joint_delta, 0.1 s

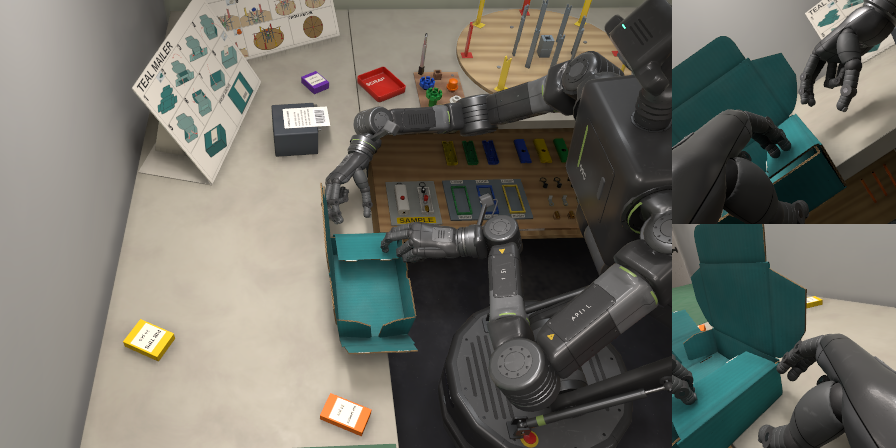R joints 41 32 -28 90 86 -56 4, 549 -93 835, -16 72 -68, 90 39 21, 58, tips 15 11 125, 24 83 125, 7 83 126, -10 40 66, -22 39 59. L joints 67 29 -95 128 -12 -87 94, 451 4 822, 51 -18 -84, -84 11 -53, 55, tips 15 -12 124, 23 -82 125, 6 -82 125, -10 -40 66, -22 -39 60. Torso joints 214. Base. Camera 664 887 1922, -5 -66 -75, -100 5 2

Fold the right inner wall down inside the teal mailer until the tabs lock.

R505490502494524490385501t500500500i500500500m500500500r500499500l500500499 L500500500499501501500499t500499500i500500500m501502501r500500500l500500500 B500500500
